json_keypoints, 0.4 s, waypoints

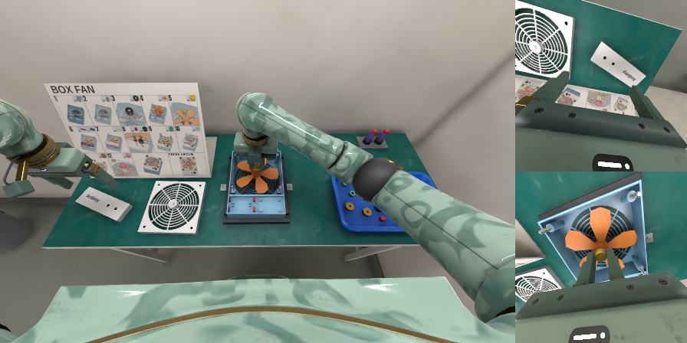R 472 -4 87, 0 0 -100, -12 -99 0, 21. L 387 430 142, 0 0 -100, 2 100 0, 110. Base. Camera 153 -1 564, 53 -1 -85, -2 -100 0
{"right": {"points": [472.3, -4.4, 206.7, 474.5, 15.9, 86.7, 469.7, -24.7, 86.7]}, "left": {"points": [387.1, 430.5, 262.1, 388.1, 495.1, 141.9, 385.2, 365.1, 142.4]}, "base": [0.0, 0.0, 0.000]}

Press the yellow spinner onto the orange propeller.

{"right": {"points": [471.6, -5.3, 203.1, 472.5, 4.7, 83.1, 470.2, -15.1, 83.1]}, "left": {"points": [387.0, 430.5, 262.3, 388.0, 495.1, 142.1, 385.1, 365.1, 142.5]}, "base": [0.0, 0.1, 0.000]}
